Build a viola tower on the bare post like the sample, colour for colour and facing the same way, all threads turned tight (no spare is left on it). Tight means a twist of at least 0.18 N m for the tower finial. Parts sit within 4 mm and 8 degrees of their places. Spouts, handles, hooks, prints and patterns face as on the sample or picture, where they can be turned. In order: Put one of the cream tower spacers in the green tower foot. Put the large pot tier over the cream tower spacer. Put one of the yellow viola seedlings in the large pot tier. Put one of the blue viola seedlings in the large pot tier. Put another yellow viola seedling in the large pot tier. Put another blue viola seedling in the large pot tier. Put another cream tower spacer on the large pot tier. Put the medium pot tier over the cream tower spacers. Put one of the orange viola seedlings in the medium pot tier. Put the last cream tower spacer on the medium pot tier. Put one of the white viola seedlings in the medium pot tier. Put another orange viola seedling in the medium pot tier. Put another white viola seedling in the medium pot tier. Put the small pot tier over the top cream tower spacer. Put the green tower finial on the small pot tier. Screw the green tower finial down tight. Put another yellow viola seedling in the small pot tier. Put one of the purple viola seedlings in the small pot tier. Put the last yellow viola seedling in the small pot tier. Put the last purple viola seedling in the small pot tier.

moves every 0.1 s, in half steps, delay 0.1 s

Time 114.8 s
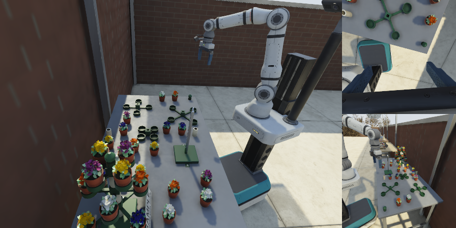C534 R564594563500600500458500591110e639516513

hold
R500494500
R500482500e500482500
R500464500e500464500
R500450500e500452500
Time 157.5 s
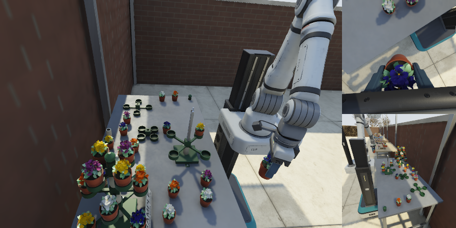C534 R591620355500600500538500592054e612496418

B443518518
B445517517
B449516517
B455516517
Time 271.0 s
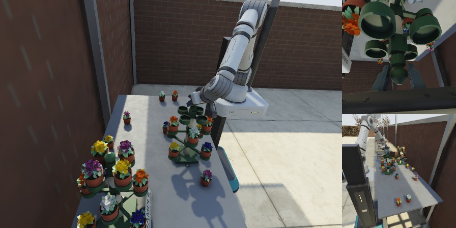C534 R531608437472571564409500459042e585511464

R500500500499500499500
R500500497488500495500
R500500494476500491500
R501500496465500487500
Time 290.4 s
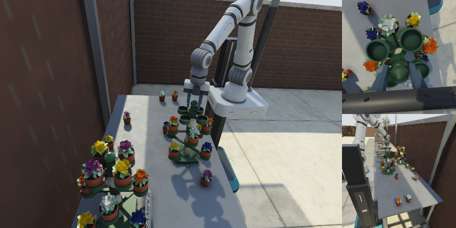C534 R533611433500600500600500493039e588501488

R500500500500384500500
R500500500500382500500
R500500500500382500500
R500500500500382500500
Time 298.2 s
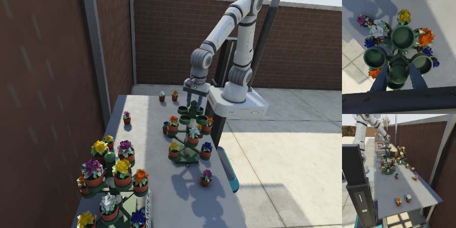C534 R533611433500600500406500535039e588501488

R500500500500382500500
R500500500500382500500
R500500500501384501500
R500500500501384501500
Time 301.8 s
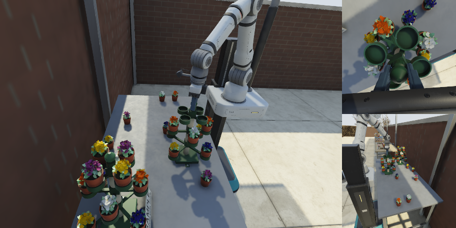C534 R533611433500600500545500589030e588501488

R497500500500558500500
R497500500501540501500
R497500500501522501500
hold
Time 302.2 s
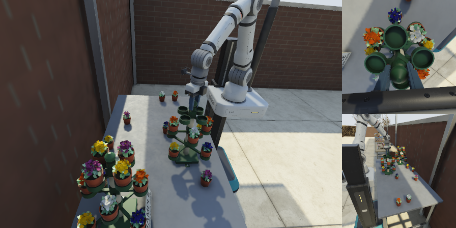C534 R533611433499600500569501572031e588501488

hold
R497500500500502500516
hold
hold
hold
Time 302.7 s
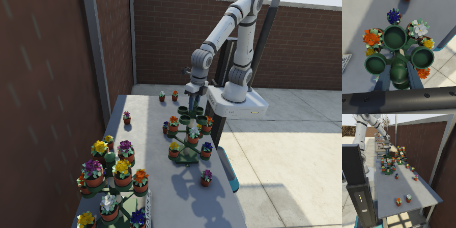C534 R533611433499600500570501571035e588501488

hold
hold
hold
hold
R501478501
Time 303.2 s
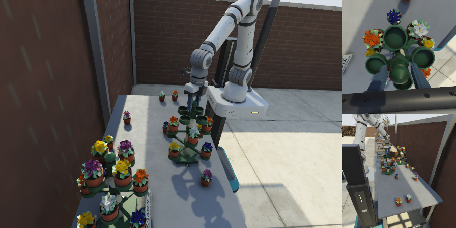C534 R533611433499600500571500571046e588501488

R500456500
R500440500
R497442500
R482452502
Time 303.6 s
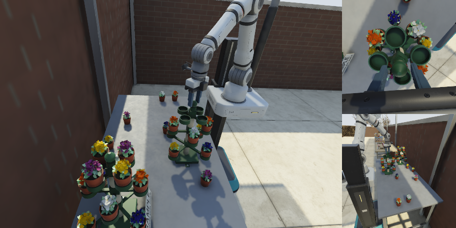C534 R533604433499600500571501571046e590499490

R462466503500500500532
R432492506
R410516507501498501500
R397540509504492504500
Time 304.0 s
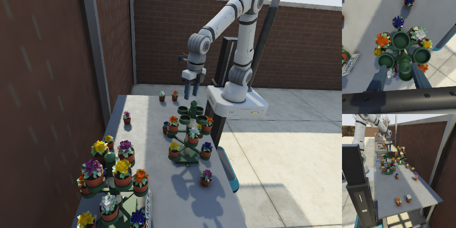C534 R526597434499600500571501571053e588500491

R396554510507486507500
R399564510508484510500
R399568510509482511500
R399572510510480512500
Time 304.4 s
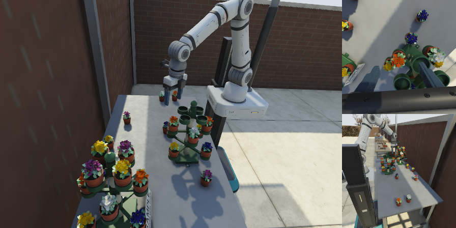C534 R505607436496600504565500576078e574507484

R400572509509478514500
R401574510509476517500
R401574510511476518500
R403576509509474519500
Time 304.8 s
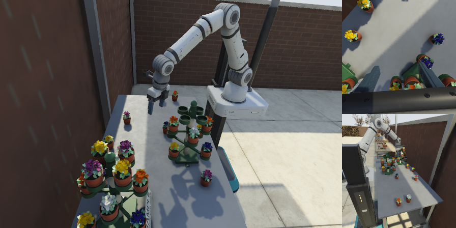C534 R485621437486599509553500585078e560517477

R401576507509472519500
R401574507508472521500
R400574506508472521500
R400574506505474521500
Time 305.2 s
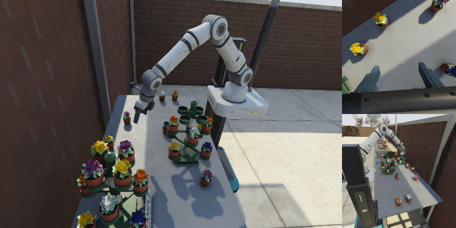C534 R466636439473595511537500593078e548529473

R400574506504476520500
R401572504504478517500
R403570506504480517500
R407566504502482515500
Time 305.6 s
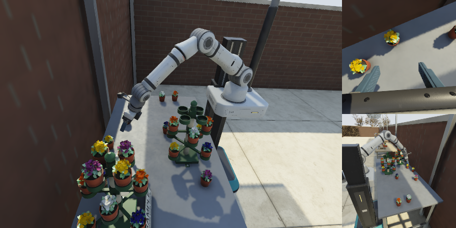C534 R446651440460591509521500598078e537545471

R414558505502486513500
R429546503500488508500
R448536501499492507500
R472518501
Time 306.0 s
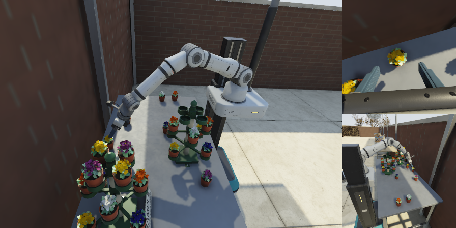C534 R429663441452588506512499599078e528562471

R490506499500498503500
hold
hold
hold
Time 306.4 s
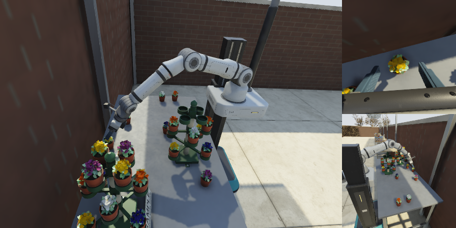C534 R425665441450587505509500600078e526566472

R497514500
R492532500
R487550502
R486556501
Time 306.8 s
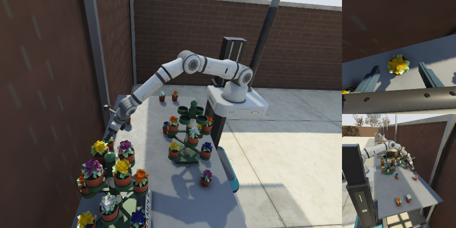C534 R424669441450587505509500600078e525568471

R486558501
R486556501
R487544502
R490532502500500500472
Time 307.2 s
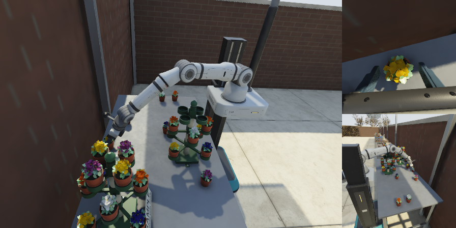C534 R421681441450587505510500600078e523580471

R494518500
R497512500
hold
hold
